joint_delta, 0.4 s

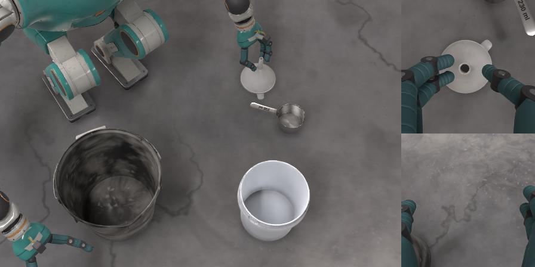R joints 31 40 24 108 53 -53 71, 600 -402 334, 74 21 -64, 28 -96 1, 126, tips 0 -75 146, 12 74 147, -12 74 147. L joints 4 34 2 103 14 -34 119, 321 425 106, 44 9 -90, 18 -98 -1, 34, tips 0 26 146, 12 -25 146, -12 -25 146. Torso joints 28. Camera 1061 -366 1829, -34 26 -90, 60 80 1

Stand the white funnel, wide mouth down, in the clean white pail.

Ri500500500m500500500 L500500500500500500500475t500488500i500511500m500511500
